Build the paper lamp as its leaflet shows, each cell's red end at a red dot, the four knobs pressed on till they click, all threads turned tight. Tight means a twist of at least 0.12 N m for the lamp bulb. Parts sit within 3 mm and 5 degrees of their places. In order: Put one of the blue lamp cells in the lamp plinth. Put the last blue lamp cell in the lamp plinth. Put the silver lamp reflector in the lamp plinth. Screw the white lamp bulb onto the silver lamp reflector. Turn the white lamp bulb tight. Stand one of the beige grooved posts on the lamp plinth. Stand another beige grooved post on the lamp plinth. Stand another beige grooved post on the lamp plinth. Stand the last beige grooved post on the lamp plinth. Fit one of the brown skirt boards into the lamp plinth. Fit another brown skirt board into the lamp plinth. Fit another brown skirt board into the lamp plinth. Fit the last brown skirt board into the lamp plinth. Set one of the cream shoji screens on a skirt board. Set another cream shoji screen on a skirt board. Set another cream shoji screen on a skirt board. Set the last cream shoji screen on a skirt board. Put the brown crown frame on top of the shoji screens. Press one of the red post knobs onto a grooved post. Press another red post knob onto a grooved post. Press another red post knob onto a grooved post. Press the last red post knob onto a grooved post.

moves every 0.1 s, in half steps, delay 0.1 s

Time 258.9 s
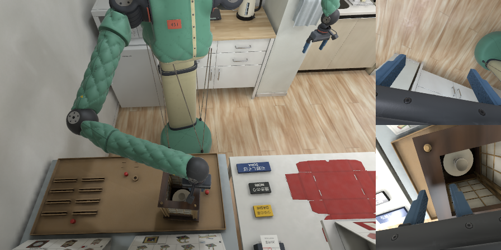C555 R505722320500600501400500508040e389663373 L699712537500600500403500477110e650547579

R489446526500498500500
R482466552
R476494577500498500500
R466520593500496500500
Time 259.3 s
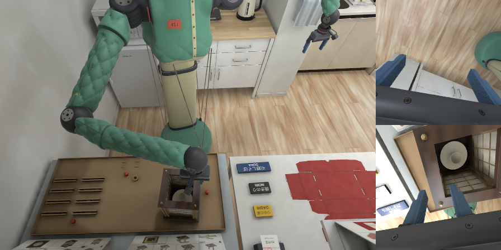C555 R502714330500600500400500507040e383662374 L699712537500600500403500477110e650547579

R465536603
R464546606500498500500
R464550606501496499500
R465554603e460524531
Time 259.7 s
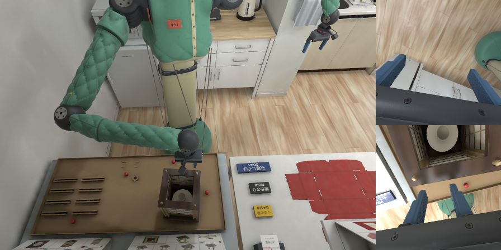C555 R496722350500600500400500505040e372668382 L699711537500600500403500476110e650547579

R461560596500498500500
R455566590500498500500
R450578581500496500500
R445586561500496500500
